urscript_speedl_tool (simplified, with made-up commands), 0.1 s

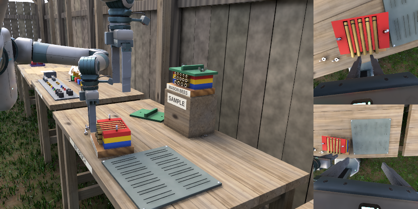R -111 174 845, 0 100 0, 35 0 -94, 128. L -262 410 1062, 1 100 0, 35 0 -94, 35. Base. Camera 495, 1 28 96, 100 -2 0

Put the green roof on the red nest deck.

right: speedl(in_tool([0.000, 0.000, 0.000, 0.00, 0.00, 0.00]), a=5)
right: rq_move(0)
left: speedl(in_tool([0.020, -0.018, -0.132, 0.04, -0.03, -0.04]), a=5)
left: rq_move(186)
set_base([0.000, 0.000, 0.00])
